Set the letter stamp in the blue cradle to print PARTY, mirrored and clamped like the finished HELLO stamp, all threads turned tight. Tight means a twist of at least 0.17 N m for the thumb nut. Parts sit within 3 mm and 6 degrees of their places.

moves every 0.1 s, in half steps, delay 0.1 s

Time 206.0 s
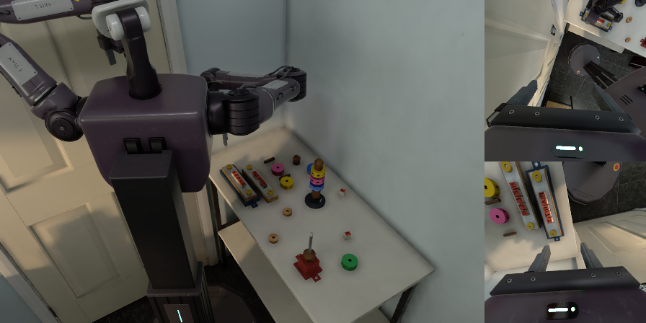C543 R465760548500600501409500459060e533676525 L404661528500600500570500429110e344594478

hold
hold
hold
hold
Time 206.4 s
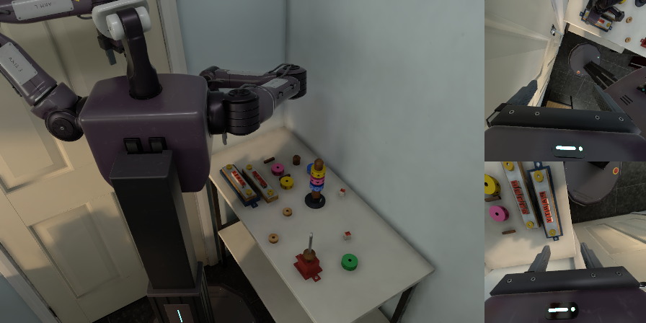C543 R465759548499600500409499459060e533677525 L404661528500600500570500429110e344594478

hold
hold
hold
hold
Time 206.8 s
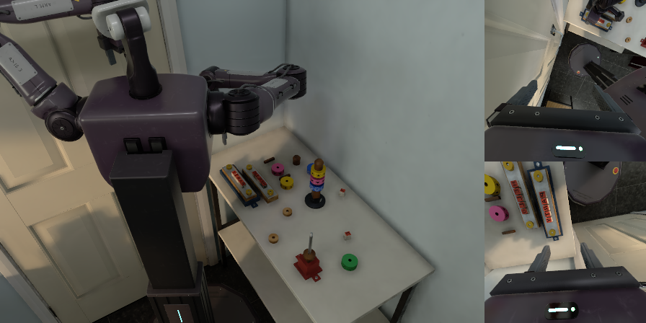C543 R465759548499600500409499459060e533677525 L404661528500600500570500429110e344594478

hold
hold
hold
hold
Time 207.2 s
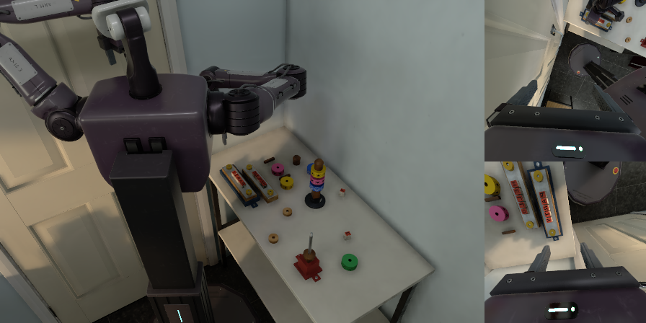C543 R465759548499600500409499459060e533677525 L404661528500600500570500429110e344594478

done
